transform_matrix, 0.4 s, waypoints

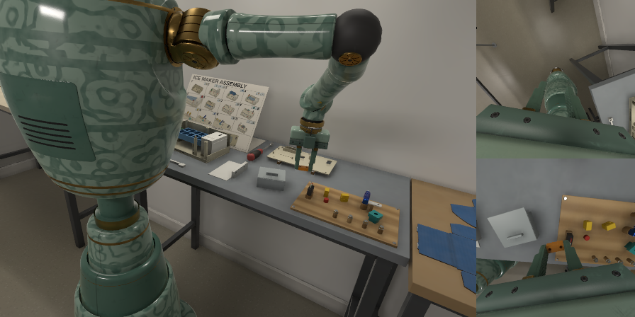R 239 -515 964, 0 -1 -100, 7 -100 1, 31. L 254 387 1023, 0 0 -100, 61 -79 0, 38. Base. Camera -573 -494 1332, 88 21 -42, 26 -96 7
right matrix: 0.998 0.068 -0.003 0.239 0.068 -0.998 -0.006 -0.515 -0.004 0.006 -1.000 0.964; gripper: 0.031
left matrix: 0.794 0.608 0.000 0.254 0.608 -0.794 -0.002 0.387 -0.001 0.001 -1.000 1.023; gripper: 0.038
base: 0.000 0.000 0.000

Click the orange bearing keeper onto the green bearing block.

right matrix: 0.938 0.347 -0.002 0.302 0.347 -0.938 -0.001 -0.378 -0.002 0.000 -1.000 0.975; gripper: 0.000
left matrix: 0.794 0.608 0.000 0.254 0.608 -0.794 -0.002 0.387 -0.001 0.002 -1.000 1.023
